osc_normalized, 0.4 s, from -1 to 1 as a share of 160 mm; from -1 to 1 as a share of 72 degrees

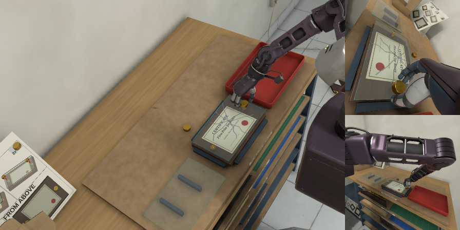R 434 -256 72, 0 -1 -100, 52 86 0, 34, tips 12 16 105, 20 63 105, 5 63 106, -8 34 55, -18 33 50. Base. Camera 11 494 1089, 47 -43 -77, -79 -59 -15

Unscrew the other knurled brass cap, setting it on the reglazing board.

[0.002, 0.000, 0.001, 0.002, 0.002, -0.019, 0.14, 0.000, 0.000, 0.000, 0.000, 0.000, 0.000, 0.000, 0.000, 0.000, 0.000, 0.000, 0.000, 0.000, 0.000, 0.000, 0.000, 0.000, 0.000]
